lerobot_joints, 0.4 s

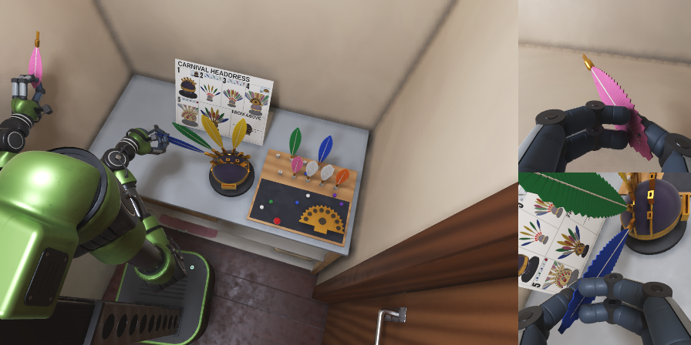R joints -37 -13 120 -54 -58 -162, 481 -132 1056, 48 -47 -74, -88 -32 -36, 0, tips 0 -24 146, 12 -13 125, -12 -16 120. L joints 7 -18 133 7 -43 -6, 558 264 1273, 92 5 38, 38 1 -93, 0, tips 0 22 146, 12 13 123, -12 14 121. Torso joints 768. Base. Camera -46 -524 2022, 42 5 -91, 11 -99 0
{"right_j1.pos": -36.7, "right_j2.pos": -13.5, "right_j3.pos": 119.8, "right_j4.pos": -53.6, "right_j5.pos": -58.1, "right_j6.pos": -161.8, "right_grip.pos": 0, "right_thumb_x.pos": 0.0, "right_thumb_y.pos": -24.4, "right_thumb_z.pos": 146.4, "right_index_x.pos": 11.5, "right_index_y.pos": -13.2, "right_index_z.pos": 124.6, "right_middle_x.pos": -11.5, "right_middle_y.pos": -15.7, "right_middle_z.pos": 119.7, "left_j1.pos": 7.3, "left_j2.pos": -18.0, "left_j3.pos": 133.4, "left_j4.pos": 6.5, "left_j5.pos": -43.5, "left_j6.pos": -5.5, "left_grip.pos": 0, "left_thumb_x.pos": 0.0, "left_thumb_y.pos": 21.8, "left_thumb_z.pos": 145.6, "left_index_x.pos": 11.5, "left_index_y.pos": 12.7, "left_index_z.pos": 123.4, "left_middle_x.pos": -11.5, "left_middle_y.pos": 14.1, "left_middle_z.pos": 121.1, "t1.pos": 768.2, "forward.pos": 0.0, "left.pos": 0.0, "turn_left.pos": 0.0}

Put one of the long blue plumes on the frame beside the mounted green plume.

{"right_j1.pos": -41.2, "right_j2.pos": -9.1, "right_j3.pos": 120.5, "right_j4.pos": -54.2, "right_j5.pos": -64.6, "right_j6.pos": -163.6, "right_grip.pos": 17, "right_thumb_x.pos": 0.0, "right_thumb_y.pos": -36.7, "right_thumb_z.pos": 145.4, "right_index_x.pos": 11.5, "right_index_y.pos": 13.3, "right_index_z.pos": 139.5, "right_middle_x.pos": -11.5, "right_middle_y.pos": 9.7, "right_middle_z.pos": 137.6, "left_j1.pos": 7.3, "left_j2.pos": -18.0, "left_j3.pos": 133.4, "left_j4.pos": 6.6, "left_j5.pos": -43.5, "left_j6.pos": -5.6, "left_grip.pos": 0, "left_thumb_x.pos": 0.0, "left_thumb_y.pos": 8.5, "left_thumb_z.pos": 141.1, "left_index_x.pos": 11.5, "left_index_y.pos": 15.1, "left_index_z.pos": 122.5, "left_middle_x.pos": -11.5, "left_middle_y.pos": 17.2, "left_middle_z.pos": 119.9, "t1.pos": 768.2, "forward.pos": 0.0, "left.pos": 0.0, "turn_left.pos": 0.0}
